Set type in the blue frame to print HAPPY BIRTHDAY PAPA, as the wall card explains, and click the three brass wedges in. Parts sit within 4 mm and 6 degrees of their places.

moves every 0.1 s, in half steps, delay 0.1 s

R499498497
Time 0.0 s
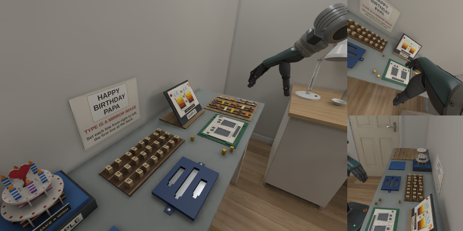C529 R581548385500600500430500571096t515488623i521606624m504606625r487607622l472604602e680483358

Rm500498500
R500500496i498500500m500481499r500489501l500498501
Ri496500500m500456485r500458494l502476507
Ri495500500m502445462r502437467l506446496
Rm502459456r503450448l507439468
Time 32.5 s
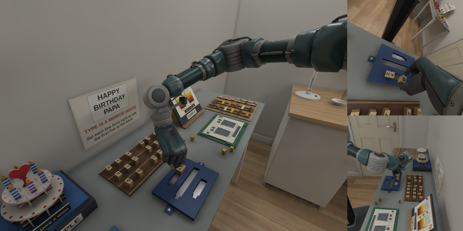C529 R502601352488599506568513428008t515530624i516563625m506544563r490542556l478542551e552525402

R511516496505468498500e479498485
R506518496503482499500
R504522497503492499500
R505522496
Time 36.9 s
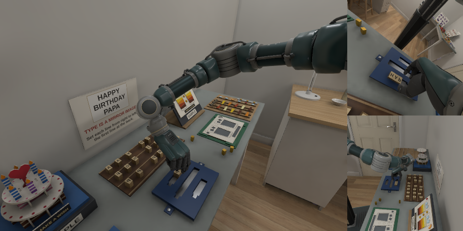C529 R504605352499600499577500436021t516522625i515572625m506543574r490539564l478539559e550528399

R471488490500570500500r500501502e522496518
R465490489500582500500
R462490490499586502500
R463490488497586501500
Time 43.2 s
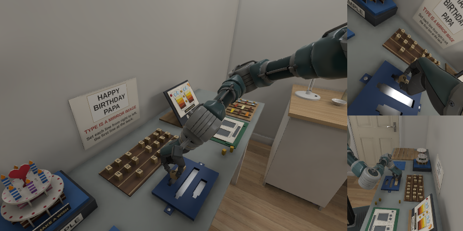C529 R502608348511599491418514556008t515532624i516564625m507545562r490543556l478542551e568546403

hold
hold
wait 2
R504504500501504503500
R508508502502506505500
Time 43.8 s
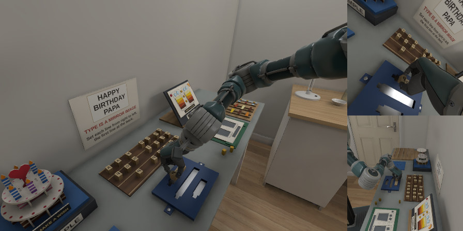C529 R502609348510599491419513557008t515532624i516564625m507545562r490543556l478542551e569546403

R506508501503506504500
R500504500
R496500500
R496500503
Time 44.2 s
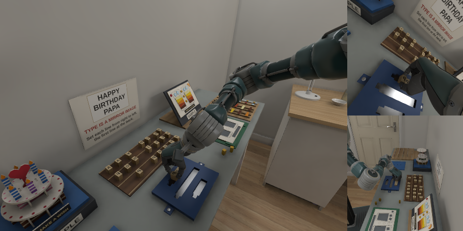C529 R502610349509599492420512559008t515532624i516564625m507545562r490543556l478542551e569547402

R500504500504500506500
R504506497508500511500
R507506495512500515500
R509506496512500517500t502511497i500491498
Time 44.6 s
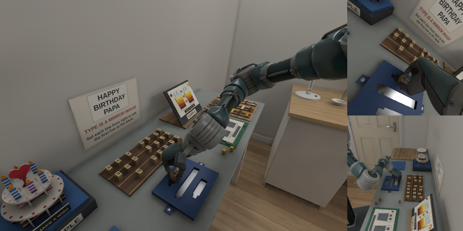C529 R503611349502600497420503559008t515531624i516563625m507545562r490543556l478542551e570549402

R508506497
R505502498503500504500
hold
R503502499
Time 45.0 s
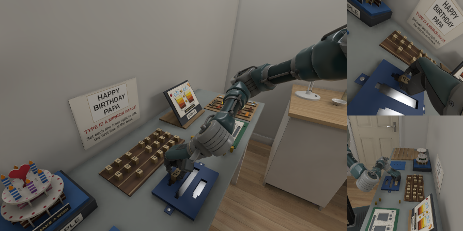C529 R503612349497600500419498559008t516532624i515564625m507545562r490543556l478542551e571550401

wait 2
Rt500505499i501495499
R503502499500498500500t499500500i500499500
Rt500499500i500501500
R504502497500500500500t500498500i500502500
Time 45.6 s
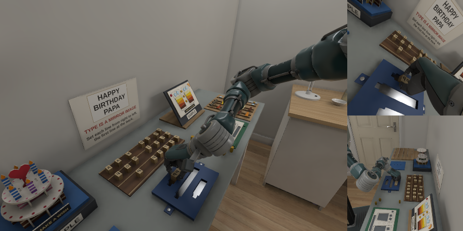C529 R503612349497600500419498559009t516531624i515565626m507545562r490543556l478542551e572550402

Rt500497500i500502500
Rt500496500i500503500
R501496498t500492501i500507500m500499504r500498504l500500502e495492502
R501488498t499490501i500507500m500499506r500499503l500499503
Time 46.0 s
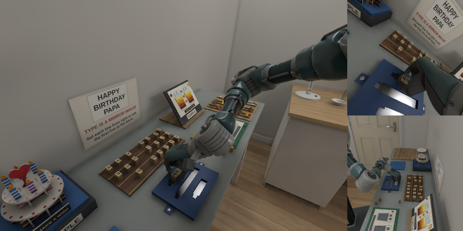C529 R503612349497600500419498559012t516529624i515567625m507545562r490543556l478542551e571549402

R501476498m500500506r500498507l501497504
R501468498t499498500i500501500m499500506r500500504l501498505
R499464511i500499500m499500506r500500504l500500503
R499466529r500500502l500500503
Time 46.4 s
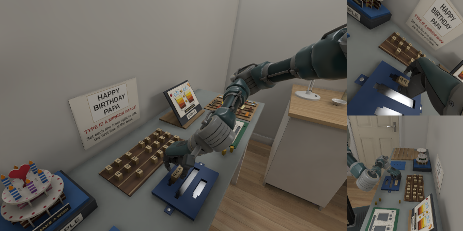C529 R503607350497600500419498559023t515521624i515573625m506544570r490541562l479539556e571546403

R498472553500502500500m500500502r500500502
R496480570501502498500m500500501
R495484589r500499501l501500501e549448536
R495490603499500497500r500499501
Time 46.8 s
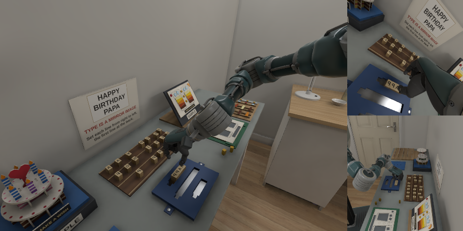C529 R503602362498600500420498559022t515521624i515572625m506543573r490541565l478539559e579538410

R493494606
R493500597r500500501
R494504582500502500500
R497510568
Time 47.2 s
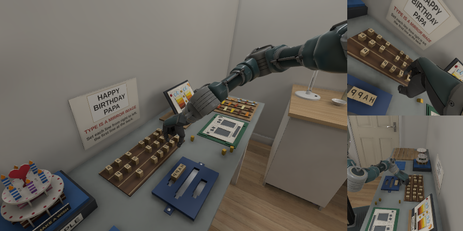C529 R501601384499600499420499559022t515521624i515572625m506543574r490540566l479539559e589530414

R499518547
R499524529
R501518512
R501506503
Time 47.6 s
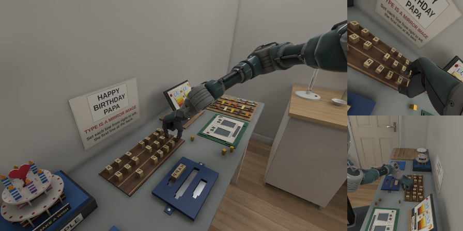C529 R501605394499600499420500560022t515521624i515572625m506543574r490541566l479539559e591530415

hold
hold
hold
R496510498500498500500t500505500i500495500
R494522499t500504499i500496499r500500499
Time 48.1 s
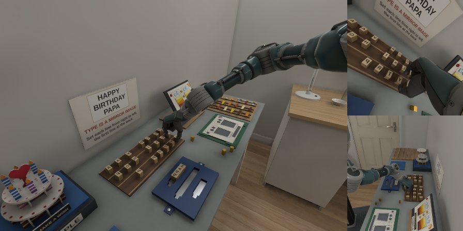C529 R500606394499600499420500560020t515522624i515571625m506543574r490541566l479539559e591531414

R496526498t500501500i500498500r500499500
R499522497t500501500i500499500
R501516498t500505499i500495499m500500499r500500499l500500499
R504510497t500499500i499500500m500500501r500501500l500500501
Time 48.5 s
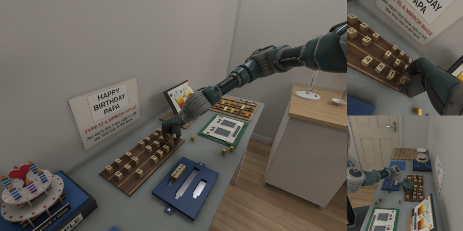C529 R499611394499600499420500559015t515526624i516568625m506543574r490540566l479539559e590533414

R502504496t500503500i500497500m501500500l500501500
Rt500499501i500501501m500500501r500500501l500500501
Rt500502500i500497500
Rt500499500i499500500
Rt500502500i500497500
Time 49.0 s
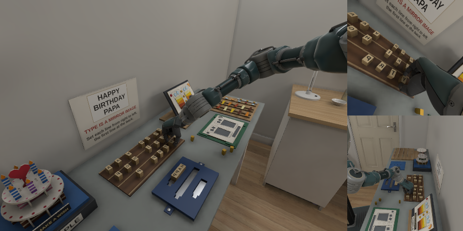C529 R500612394499600499420500559013t515527624i515566625m506543574r490540566l479539560e590533414

Rt500504500i500495500
hold
Rt500504500i501494500
Rt500502499i500496499
Rt500507498i501492497m500500498r500500498l500500498
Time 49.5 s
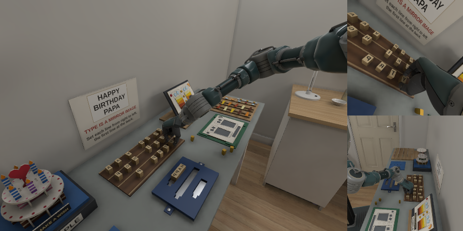C529 R500612394499600499420500559009t515529625i515563626m506543574r490540566l479539560e590533414

Rt501512497i502489496m500500497r500500497l501500497
Rt501512497m500500497r500500497
R503498499t501512497m500500497r500500497l501501497
R503490499i501490497m500500497r500500497
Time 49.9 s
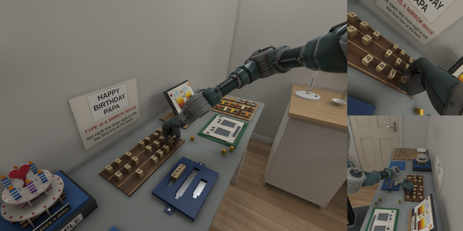C529 R500612394499600499420500559008t515530624i516562625m506543571r490540563l479539557e590533414

R502478496m500500497r500500497l500500498e500484504
R500464496m500500497r500500497l500500498
R500456496
R501456485499500497500m500500497r500501497l500501498
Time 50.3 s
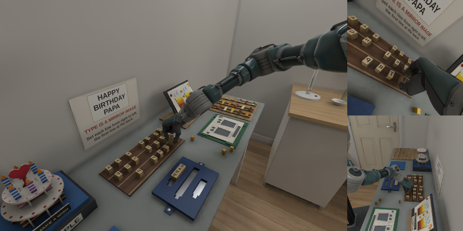C529 R500607394499600499420500559008t515530624i516562625m506544568r490540560l479540554e590530415

R502462465
R500472437497498496500m500500497l500501498
R500482417496498494500t502512497m500501498r499501499
R499488396495498493500
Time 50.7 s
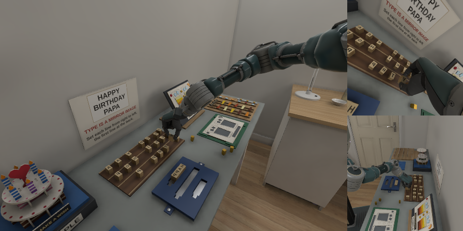C529 R500600385501600498419502559008t515530624i516562625m506544564r490541557l479541552e586531414

R500494381495498493500e436530476
R501500379496498491500m500501499r500501499l500501499e430532471
R502504386496498491500e430536465
R502510403495498493500e441532466
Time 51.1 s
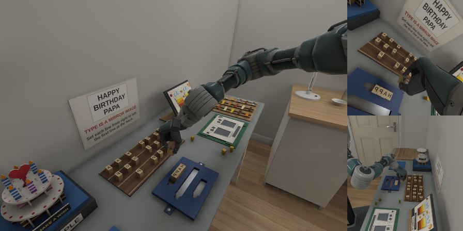C529 R499599361507600494419509557009t516530624i516562625m506545563r490542556l478542551e572538407

R501516422496498495500
R501522445497498496500
R503530463
R503530481
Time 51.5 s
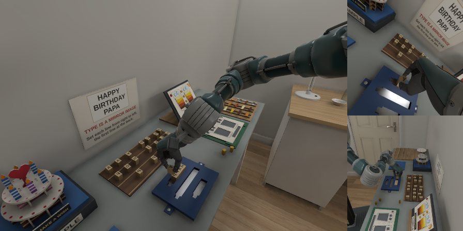C529 R500603346511599491418514556009t516530624i516562625m506545563r490542556l478542551e564544402

R501526494
R501518498
R501510498
R501504498
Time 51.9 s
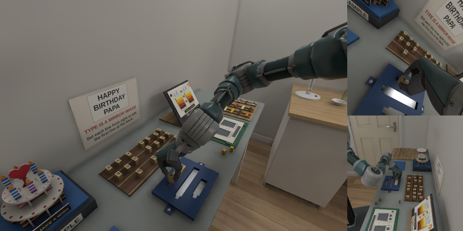C529 R500608345511599491418514556009t516530624i516562625m506545563r490542556l478542551e564546400

hold
hold
hold
hold
R502500501509500496500
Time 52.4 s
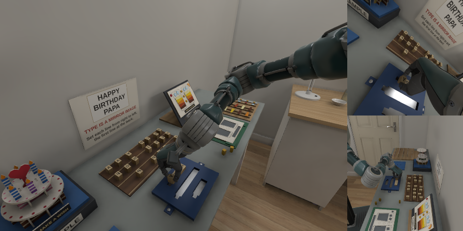C529 R500609345511599491418514556009t516530624i516562625m506545563r490542556l478542551e564546401

R504502502516498490500
R503504499513498491500
R503506499
R500504500
